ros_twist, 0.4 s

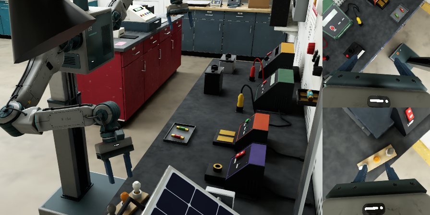R 537 -625 976, 29 -24 -93, -62 -79 1, 52. L 442 387 1263, 32 -30 -90, -79 -61 -8, 110. Camera 940 -1378 1611, -30 86 -42, 94 33 0

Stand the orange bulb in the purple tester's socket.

right_twist: {linear: {x: 0.033, y: -0.032, z: -0.100}, angular: {x: 0.00, y: 0.00, z: 0.00}}
right_gripper: {position: 0.052}
left_twist: {linear: {x: 0.000, y: 0.000, z: 0.000}, angular: {x: 0.00, y: 0.00, z: 0.00}}
left_gripper: {position: 0.110}
